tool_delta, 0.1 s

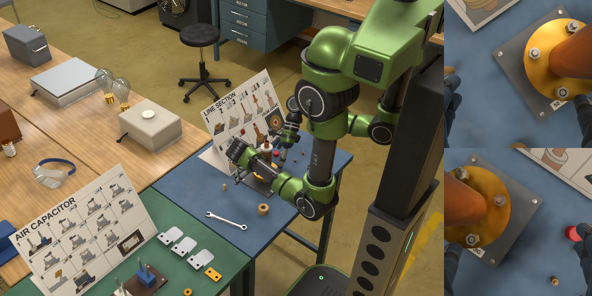R 185 1246 1345, -31 95 1, 4 0 100, 126, tips 0 -75 145, 12 74 146, -12 74 147. L 83 1247 1232, -4 95 30, 99 0 14, 126, tips 0 75 145, 12 -74 147, -12 -74 146. Base. Camera 2200, -2 66 75, 100 4 0

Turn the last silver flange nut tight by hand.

R501500501500500500499t500500500i500500500m500500500 L501499501500500500500t500500500i500501500m500500500
